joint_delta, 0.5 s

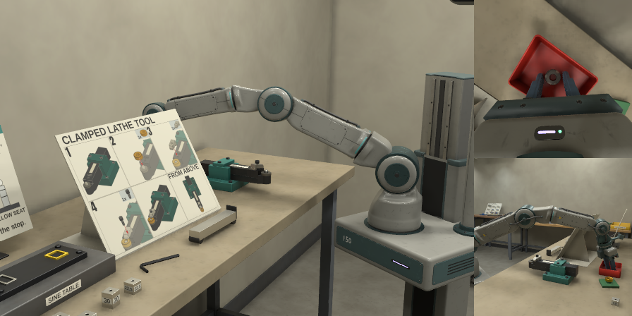R joints 48 59 12 45 -4 60 -21, 624 -508 869, 30 -12 -95, -36 -93 1, 39. Torso joints 402. Base. Camera 1290 1109 1388, -52 -82 -25, -84 54 0

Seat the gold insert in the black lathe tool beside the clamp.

R512406471559506536572531 B500500500
